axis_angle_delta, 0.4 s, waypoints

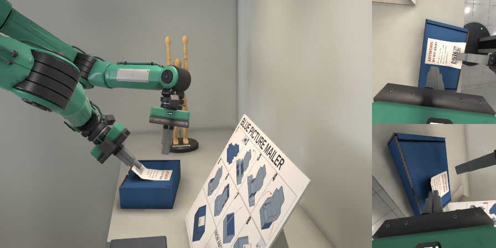R 543 116 861, 71 -6 -70, 70 -7 71, 0. L 626 153 890, -17 -24 -96, -98 12 15, 0. Base. Camera 686 -1003 1266, 0 97 -25, 100 -1 -3

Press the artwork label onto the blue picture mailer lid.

right position: -0.2 0.1 -0.6; rotation: -0.22 0.56 0.79 0.1; gripper: 0.0
left position: -0.4 -4.2 -4.5; rotation: 0.97 -0.22 0.07 2.7; gripper: 0.0
base: 0.0 0.0 0.0
